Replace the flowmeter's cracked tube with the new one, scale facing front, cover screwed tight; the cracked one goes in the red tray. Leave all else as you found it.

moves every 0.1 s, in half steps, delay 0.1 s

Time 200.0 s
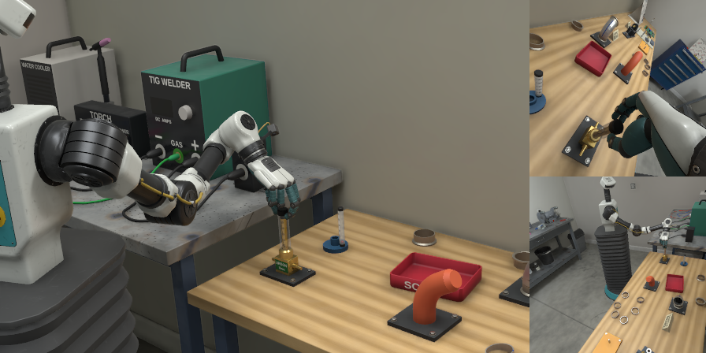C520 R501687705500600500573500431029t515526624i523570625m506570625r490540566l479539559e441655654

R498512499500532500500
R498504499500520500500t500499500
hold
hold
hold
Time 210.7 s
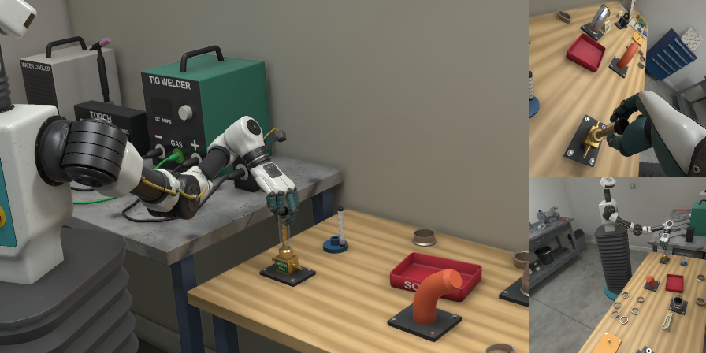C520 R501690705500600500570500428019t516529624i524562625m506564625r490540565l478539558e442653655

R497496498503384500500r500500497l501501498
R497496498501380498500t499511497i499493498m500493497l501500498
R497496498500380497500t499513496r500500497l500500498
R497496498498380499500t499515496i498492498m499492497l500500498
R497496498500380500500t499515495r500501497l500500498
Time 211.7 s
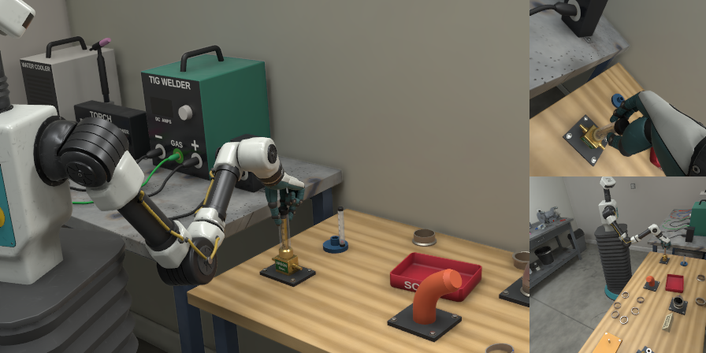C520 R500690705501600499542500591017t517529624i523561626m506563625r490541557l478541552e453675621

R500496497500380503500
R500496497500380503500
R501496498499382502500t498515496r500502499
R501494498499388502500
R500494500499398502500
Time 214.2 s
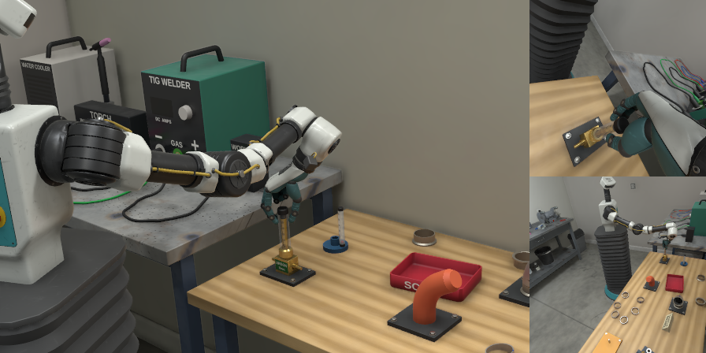C520 R501690705500600500402500520026t517526624i525566626m506568625r490544555l478542551e471640647

R496496495500558500500i499503500r500498504l501498504
R496496495500574500500t499499500r500498507l500499503
R497496498500586500500i499500500r500498506l500499504
R496496499502598501500r500500502l500500503
R494496501502610501500t499500500r500500502l500500503
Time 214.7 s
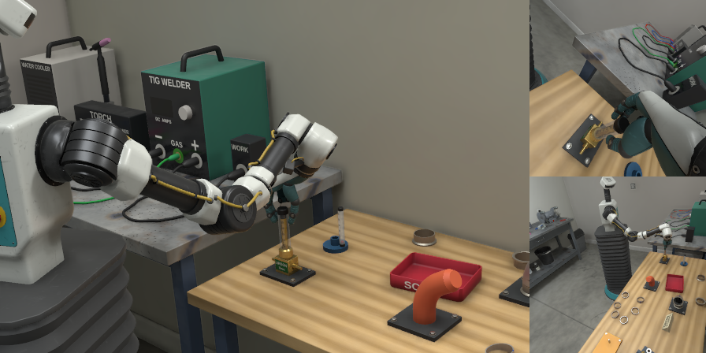C520 R501690704501600500422501563029t516525624i524569626m506569625r490541562l478540554e472655632

R494496501500618500500r500500502
R494494501500620500500l500500502
R496494502500620500500r500499503l501499502
R496496502501620498500
R496498502501620498500l501499501
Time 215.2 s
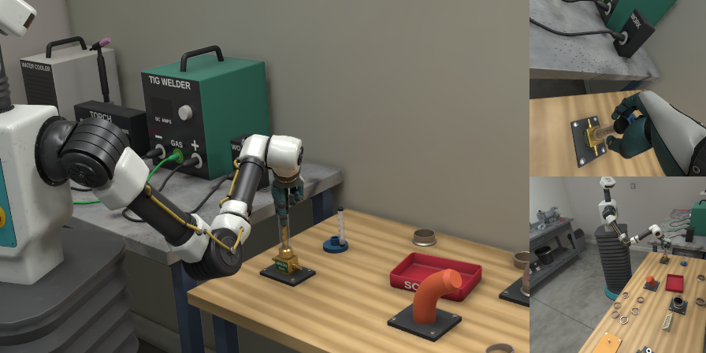C520 R501689705500600500518500598029t515525624i524569626m506569625r490540565l478540559e458673619

R497498500500622500500
R499496502498624499500
R499496502498624499500
R497498500496622499500
R497496500497622500500
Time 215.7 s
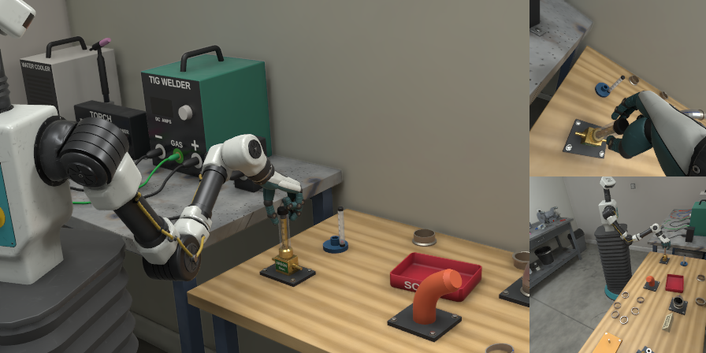C520 R501689705499600501589500546029t515525624i524569626m506569625r490540566l479539559e441674631

R497496500497622500500
R497496500498620499500
R498494499498618499500
R498492499498612499500
R497492498498586499500
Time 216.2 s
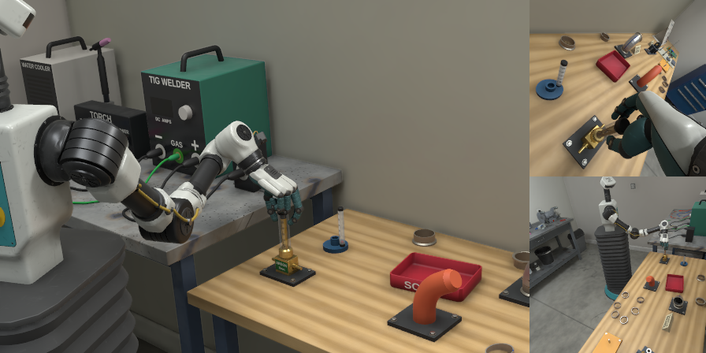C520 R501690705500600501586501448029t515525624i524569626m506569625r490540566l479539559e440660650

R497494498498558499500
R495496496500528500500
hold
hold
R498496499500500500500
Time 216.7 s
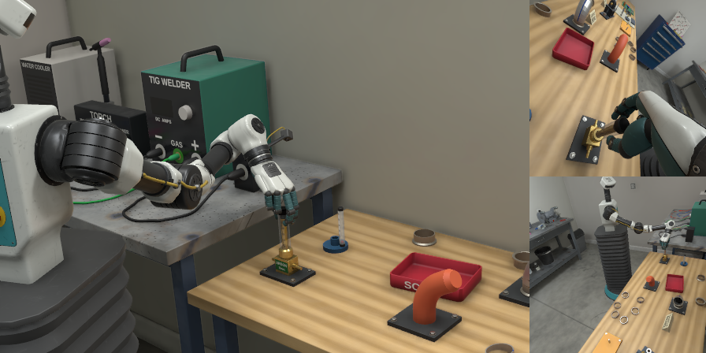C520 R501689705500600500555500416029t515525624i524569626m506569625r490540566l479539559e444647658

hold
hold
Ri500498500m500498500
R497496498500498500500t500504500i500494500m500495500
R497496498500496500500m500495500
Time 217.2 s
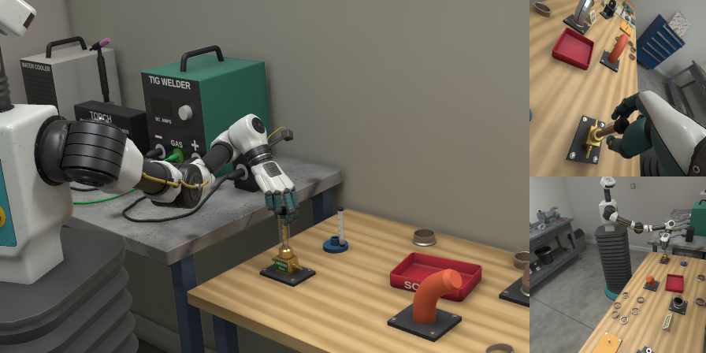C520 R501689705500600500555500416027t515525624i524567626m506568626r490540566l479539559e445647658

R497498498500494500500t500504500i500494500m500495500
R498498499500490500500t500501501i500494500m500499500
R497496500500480500500t500502499i500498499m500498499
R496496499500464500500t501508498i499497498m500496498r500501498l500500499
R496498499500434500500t501514496i499494497m500493497r500500497l500500497
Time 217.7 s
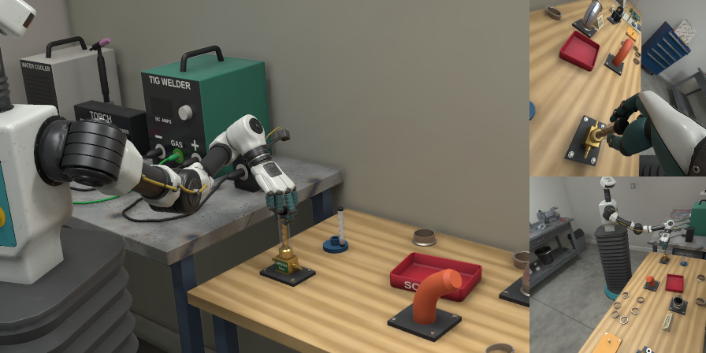C520 R501689705500600500563500422020t515528624i524562626m506564626r490540566l479539559e444649657

R497498500500406500500l501500497
R496496499500390500500i499493498r500500497
R496496499500382500500t500514496i499492498m500493497r500500497l501501498
R496496499500380500500l500500498
R496496499501380498500t500514496r500500497l500500498
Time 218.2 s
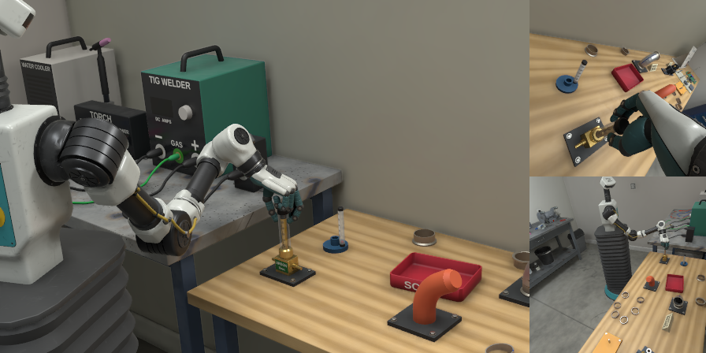C520 R501689705499600500600501494018t516530624i524561625m506563625r491540562l479540555e438667643

R497496498501382498500l500500498
R497496498500380500500r499500497l500501498
R497496498500380500500
R497496498500380500500
R497496498500380500500m500493498r500501499l500501498
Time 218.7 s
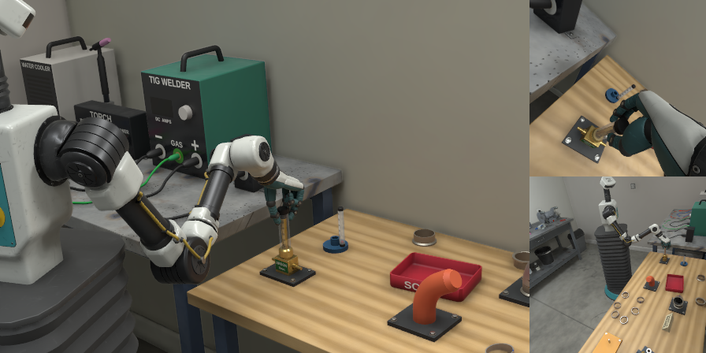C520 R501689705500600500558500581018t516529624i524561625m506563625r490540558l479540553e447675625

R498496499499380502500
R498496499500380503500
R500496497500382503500r500501499
R498496496500382503500
R500496497499382502500
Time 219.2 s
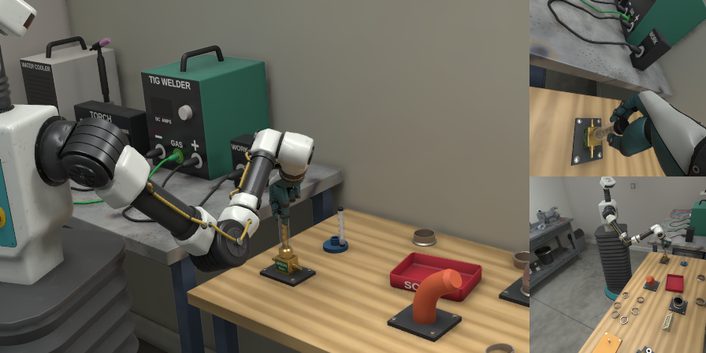C520 R501689704501600500454500589017t516529624i524561625m506563625r490541557l478541551e470663623

R498496499499392502500r500502499l500501500
R498496499500402500500
R497496498500416500500
R497496498500432500500
R497496498497450500500
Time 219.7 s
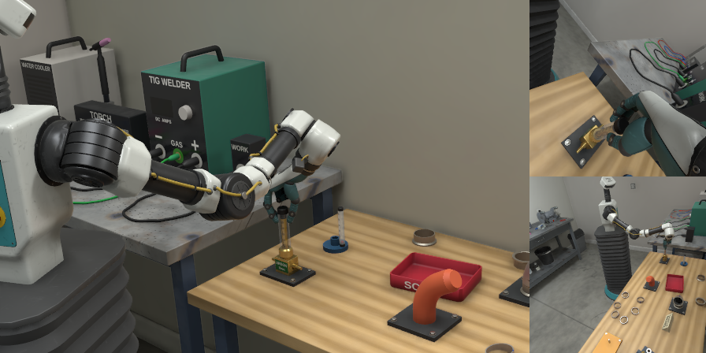C520 R501689704500600501406500535017t516529624i524561625m506562625r490543556l478542551e472648640

R497496498498472499500
R497496498498488499500
hold
hold
Rt499514496i498493498m500494498
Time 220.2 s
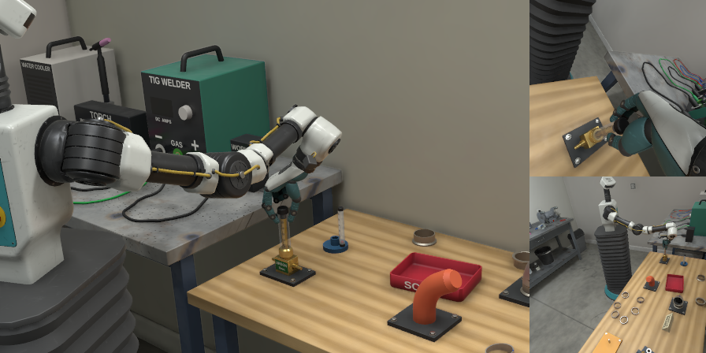C520 R501689704500600500402500518017t516529624i524561625m506562625r490543556l478542551e471639648

R497496498498502499500t499507498i499497499m500497499
R497496498500506500500t500499500i501500500m500501500
R497496498500508500500t500498500i500502500m500502500
R497498498500510500500t500496500i500504500m500504500
R497498498500520500500t500496500i500504500m500504500
R497496498500534500500t500498500i500503500
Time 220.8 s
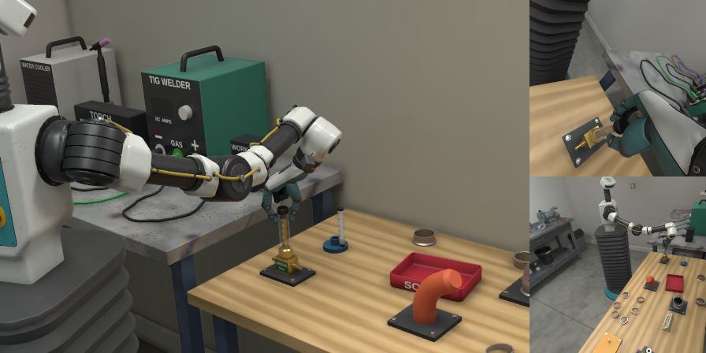C520 R501689705500600500403500524025t516526624i524565626m506566626r490543556l478542551e471643645

R496496495498556499500t499500500i500503500m500502500r500498504l500498503
R495496496500576500500r500499504l501497505
R495498496500592500500i499502500r500498507l500499503
R496496499500604500500l501499505
R494496501500612500500r500500503
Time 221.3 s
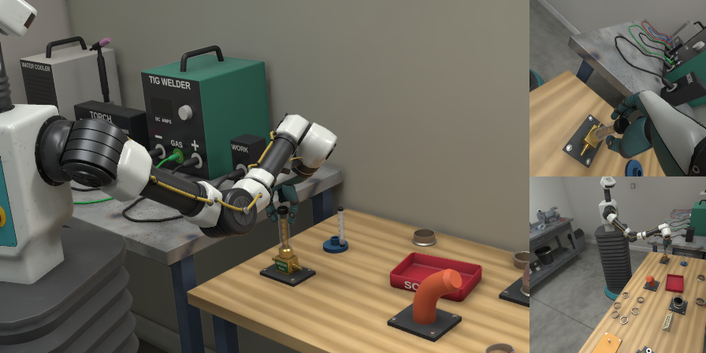C520 R501689704500600499426501567029t516525624i524568626m506569626r490541561l478540555e472656631

R496496502501616498500r500500502l501499504
R496496502503618500500r500500502l500500502
R496496502503618500500
R496496502500620500500r500500501
R497496500498618499500
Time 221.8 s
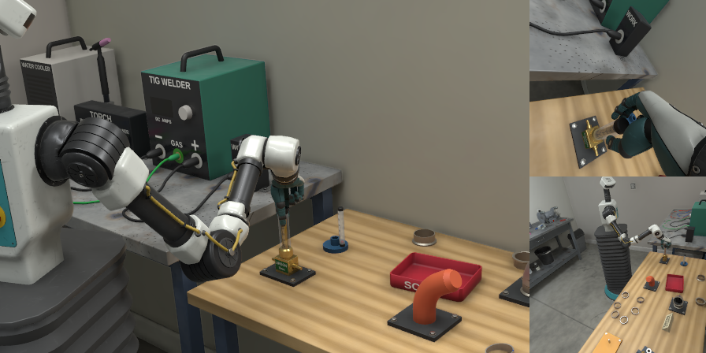C520 R501689705500600501523499597029t515525624i524569626m506569626r490541565l479539560e457674619

R497496500498618499500
R499498502498618499500
R499498502498618499500
R497498500497618500500
R497496500497620500500
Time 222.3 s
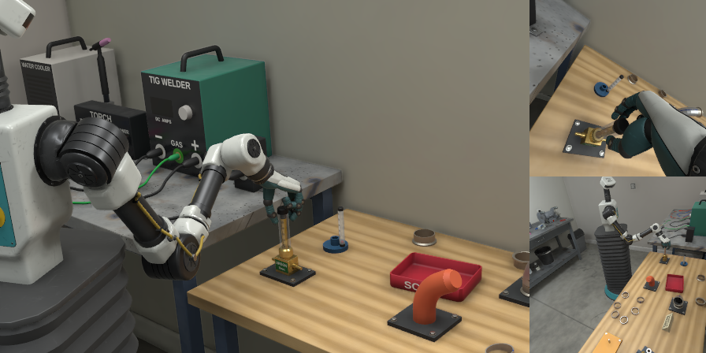C520 R501689705500600501594500534029t515525624i524569626m506569626r490540566l479539560e439673635

R497496500497620500500
R497496500498620499500
R497496500498618499500
R497494498498604499500
R497492498498580499500
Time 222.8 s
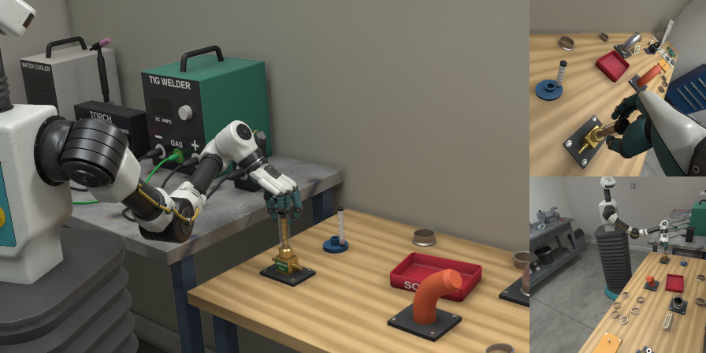C520 R501690705500600501585500448029t515525624i524569626m506569626r490540566l479539560e440660650

R498494496500550500500
R497494498500522500500
hold
R497496498
hold
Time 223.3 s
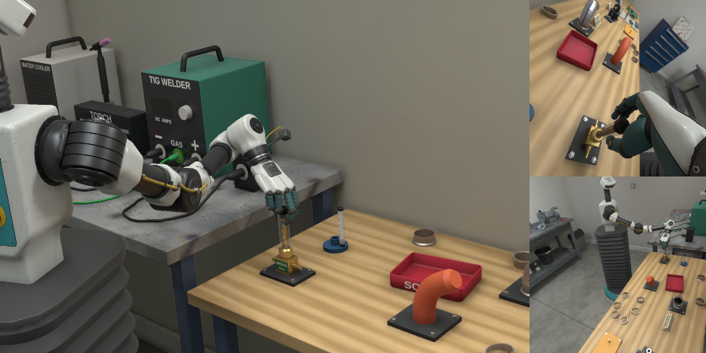C520 R501689705500600500558500419029t515525624i524569626m506569626r490540566l479539560e444649657

Rt500504500i500495500m500495500
R498498499500498500500i500494500m500494500
R498496499500496500500t499504500i500494500m500494500
R497496498500494500500t499501500i500494500m500499500
R496496499500490500500t500499500i500494500
